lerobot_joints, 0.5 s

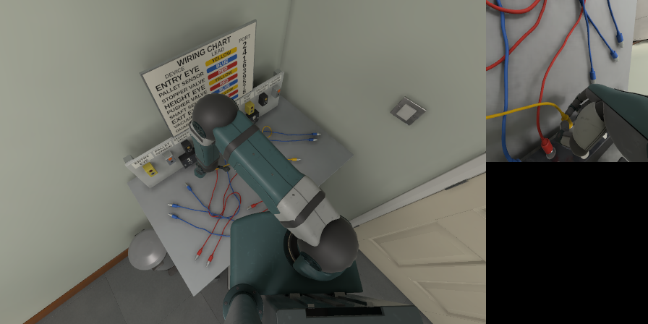R joints -43 65 104 -18 -107, 477 342 51, 79 -5 -61, -46 62 -64, 3, tips 17 33 107, 18 58 108, 7 45 63. Torso joints 859. Camera 5 172 941, 47 -1 -88, -2 -100 0
{"j1.pos": -43.2, "j2.pos": 65.4, "j3.pos": 103.6, "j4.pos": -18.0, "j5.pos": -107.1, "grip.pos": 4, "thumb_x.pos": 17.2, "thumb_y.pos": 32.9, "thumb_z.pos": 106.7, "index_x.pos": 18.3, "index_y.pos": 58.1, "index_z.pos": 108.0, "middle_x.pos": 6.8, "middle_y.pos": 44.7, "middle_z.pos": 62.6, "t1.pos": 858.6}

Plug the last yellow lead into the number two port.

{"j1.pos": -43.2, "j2.pos": 65.4, "j3.pos": 103.5, "j4.pos": -18.0, "j5.pos": -107.0, "grip.pos": 0, "thumb_x.pos": 17.4, "thumb_y.pos": 36.3, "thumb_z.pos": 105.4, "index_x.pos": 19.2, "index_y.pos": 52.2, "index_z.pos": 104.3, "middle_x.pos": 6.8, "middle_y.pos": 44.7, "middle_z.pos": 62.5, "t1.pos": 858.6}
